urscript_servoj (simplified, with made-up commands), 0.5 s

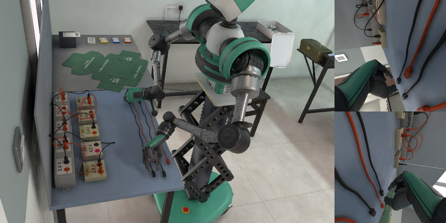R joints 47 37 -96 107 -6 -110 60, 375 -223 33, 2 -80 -60, 100 2 1, 9, tips 15 30 124, 15 64 125, 6 43 74, -10 40 66, -21 39 59. L joints 29 48 -75 112 -17 -102 50, 371 292 33, -1 80 -60, -100 -1 0, 9, tips 15 -30 125, 16 -65 126, 7 -44 74, -10 -40 66, -22 -39 60. Torso joints 342. Base. Camera 677 1140 972, -29 -76 -58, -95 28 12
right: servoj([0.8206, 0.6499, -1.6808, 1.8736, -0.1033, -1.9181, 1.0405])
right: rq_move(231)
right: set_thumb([0.015, 0.030, 0.124])
right: set_index([0.015, 0.064, 0.125])
right: set_middle([0.006, 0.043, 0.074])
right: set_ring([-0.010, 0.040, 0.066])
right: set_little([-0.021, 0.039, 0.059])
left: servoj([0.4982, 0.8385, -1.3150, 1.9540, -0.3005, -1.7728, 0.8712])
left: rq_move(230)
left: set_thumb([0.015, -0.030, 0.125])
left: set_index([0.016, -0.065, 0.126])
left: set_middle([0.007, -0.044, 0.074])
left: set_ring([-0.010, -0.040, 0.066])
left: set_little([-0.022, -0.039, 0.060])
set_torso([0.342])
set_base([0.000, 0.000, 0.0000])

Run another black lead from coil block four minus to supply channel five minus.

right: servoj([0.8180, 0.6241, -1.7045, 1.8063, -0.0995, -1.8792, 1.0709])
right: rq_move(245)
right: set_thumb([0.015, 0.034, 0.124])
right: set_index([0.015, 0.059, 0.125])
left: servoj([0.4838, 0.8062, -1.3260, 1.8845, -0.3197, -1.7384, 0.8978])
left: rq_move(249)
left: set_thumb([0.015, -0.036, 0.125])
left: set_index([0.016, -0.059, 0.126])
left: set_ring([-0.010, -0.041, 0.065])
left: set_little([-0.021, -0.039, 0.059])
set_base([0.000, 0.000, -0.0002])
